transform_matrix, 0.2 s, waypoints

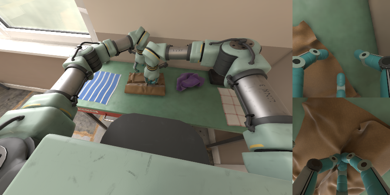R 538 58 770, 20 3 -98, -97 -12 -20, 0, tips 0 -7 147, 7 3 149, -2 4 148. L 655 138 773, 18 3 -98, 97 16 18, 56, tips 0 36 147, 31 -18 146, -31 -18 146. Base. Head 10 56. Camera 97 13 1248, 55 10 -83, 17 -99 0
right matrix: 0.119 -0.972 0.201 0.538 -0.993 -0.116 0.025 0.058 -0.001 -0.203 -0.979 0.770; gripper: 0.000; thumb: 0.000 -0.007 0.147; index: 0.007 0.003 0.149; middle: -0.002 0.004 0.148
left matrix: -0.161 0.970 0.182 0.655 0.987 0.158 0.030 0.138 0.000 0.185 -0.983 0.773; gripper: 0.056; thumb: 0.000 0.036 0.147; index: 0.031 -0.018 0.146; middle: -0.031 -0.018 0.146
base: 0.000 0.000 0.000
head: 0.173 0.976

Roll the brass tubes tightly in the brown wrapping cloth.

right matrix: 0.118 -0.973 0.197 0.538 -0.993 -0.115 0.024 0.058 -0.001 -0.198 -0.980 0.771; gripper: 0.052; thumb: 0.000 0.025 0.123; index: -0.034 -0.019 0.108; middle: 0.034 -0.019 0.108
left matrix: -0.161 0.970 0.182 0.656 0.987 0.158 0.030 0.137 0.000 0.185 -0.983 0.771; middle: -0.031 -0.019 0.146
base: 0.000 -0.001 0.000
